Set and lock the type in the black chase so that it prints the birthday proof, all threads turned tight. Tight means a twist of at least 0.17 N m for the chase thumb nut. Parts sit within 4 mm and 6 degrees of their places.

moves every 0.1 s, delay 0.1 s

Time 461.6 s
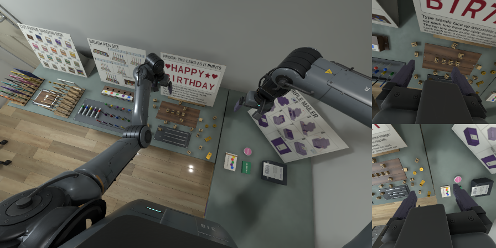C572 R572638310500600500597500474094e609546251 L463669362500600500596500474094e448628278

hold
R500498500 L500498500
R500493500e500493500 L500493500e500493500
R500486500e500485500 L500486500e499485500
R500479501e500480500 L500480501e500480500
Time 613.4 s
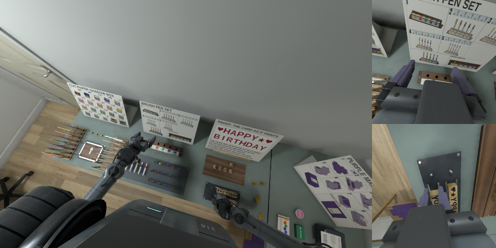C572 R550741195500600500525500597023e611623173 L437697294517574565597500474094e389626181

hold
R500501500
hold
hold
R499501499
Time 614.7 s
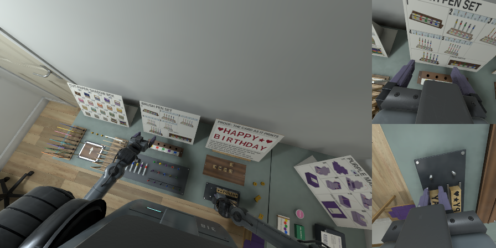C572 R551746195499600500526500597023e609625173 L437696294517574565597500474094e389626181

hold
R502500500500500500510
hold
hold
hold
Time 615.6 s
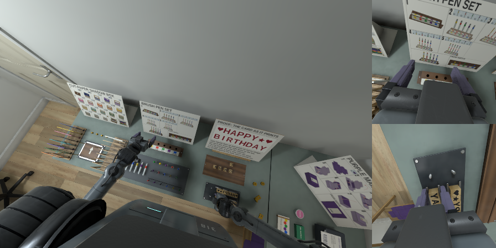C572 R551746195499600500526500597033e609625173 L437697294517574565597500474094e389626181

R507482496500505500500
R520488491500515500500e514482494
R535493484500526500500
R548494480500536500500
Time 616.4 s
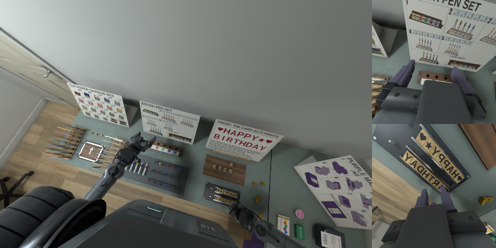C572 R578738183499600500582500557033e622605165 L437697294517574565597500474094e389626181

R557501476500543500500
R557503475500543500500
R555504476500541500500
R551505477499538499500
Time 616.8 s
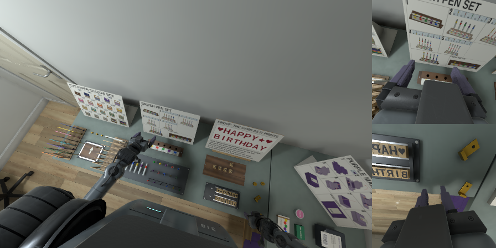C572 R603739172499600501600501495033e625596163 L437697294517574565597500474094e389626181

R543505481499532499500
R531504486500524500500
R519504492500515500500
R507506497
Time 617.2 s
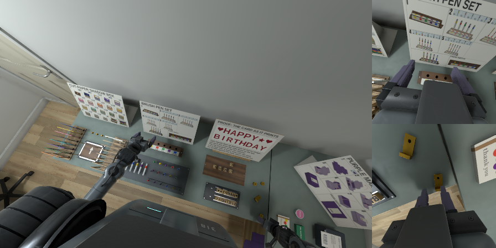C572 R623741164500600500586500449033e625595162 L437697294517574565597500474094e389626181

R501507500
R500506500
R500504500
hold
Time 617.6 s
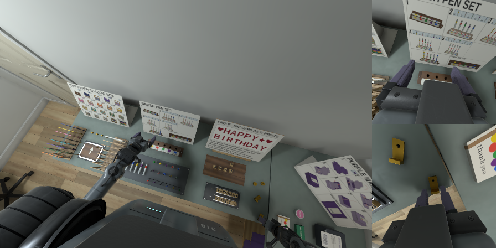C572 R625743163500600500583500444033e624598161 L437697294517574565597500474094e389626181

hold
hold
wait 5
R500501499
R499503498
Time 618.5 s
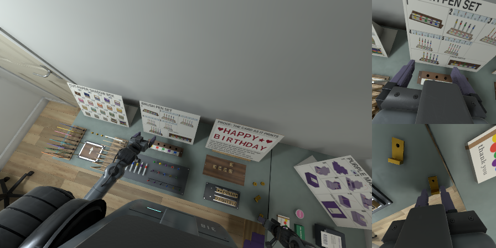C572 R624744163500600500583500444033e624598161 L437697294517574565597500474094e389626181

R499507498
R499511499
R500511500e496511503
R500508500500500500480
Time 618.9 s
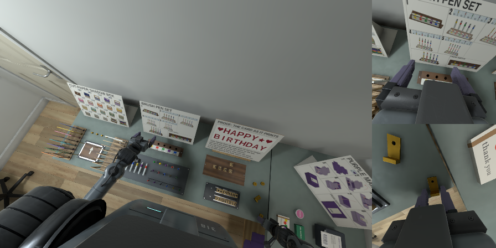C572 R624747162500600500583500444033e622601161 L437697294517574565597500474094e389626181

R501504501
hold
hold
hold
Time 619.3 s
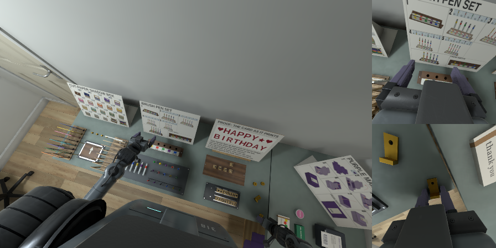C572 R624749162500600500583500444025e621603161 L437696294517574565597500474094e389626181

hold
R500498500
R500487500
R498476501500498500500
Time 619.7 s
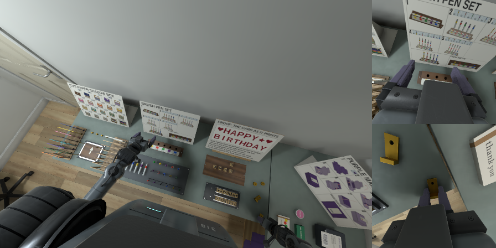C572 R626749163500600500583500444023e623603162 L439697295518574565597500474094e390627182

R490474508500491500500
R477478517500483500500
R464485528500474500500
R456492533500467501500
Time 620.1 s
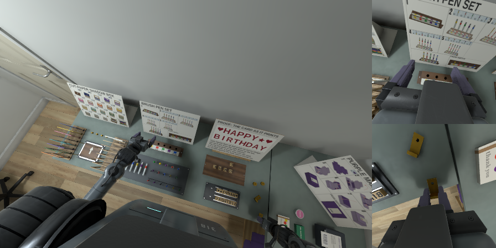C572 R617737167501600500592499461023e626593163 L437696294517574565597500474094e389626181

R452496534500464501500
R451496534500464500500
R451497533500464500500
R451499532500464500500
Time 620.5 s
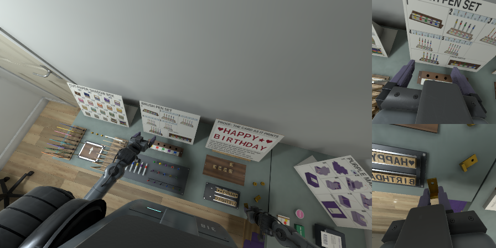C572 R600736181500600500600500507023e628596165 L439697295518574565597500474094e390627182

R450501531500464500500
R450502530500464500500
R450503529500464500500e487531515
R451504527500464500500
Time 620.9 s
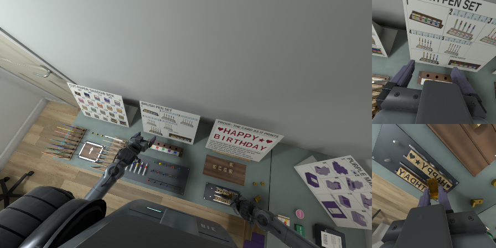C572 R574736196500600500576500565023e622607168 L437696294517574565597500474094e389626181

R453505526500466500500
R457505522500469500500
R467503517500476500500
R478502511500484500500
